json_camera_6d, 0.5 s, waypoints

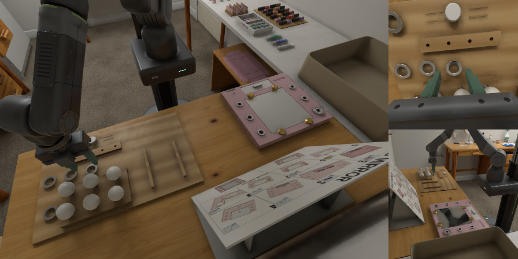R -331 103 552, 3 59 81, 94 -29 18, 48. Base. Camera 553, -3 -59 -81
{"arm": {"position": [-0.331, 0.103, 0.552], "rotation": [-0.339, -0.754, 0.563, 0.940, -0.291, 0.176], "gripper": 0.048}, "base": [0.000, 0.000, 0.000]}

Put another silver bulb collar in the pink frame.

{"arm": {"position": [-0.328, 0.123, 0.579], "rotation": [-0.339, -0.753, 0.564, 0.940, -0.291, 0.177], "gripper": 0.048}, "base": [0.000, 0.000, 0.000]}
